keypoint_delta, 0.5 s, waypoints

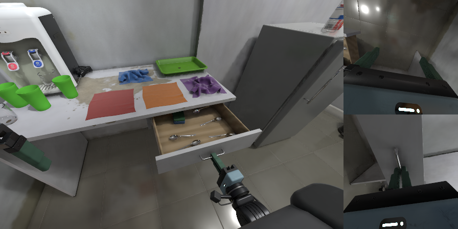R 174 476 250, -29 11 95, -3 -99 10, 8. L -306 232 90, 0 100 0, -96 0 -30, 110. Base. Head -17 43. Camera 514, 0 68 73, 100 0 0

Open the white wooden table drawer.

R504498487502492500502507499 L500500499 B501500500 E500500
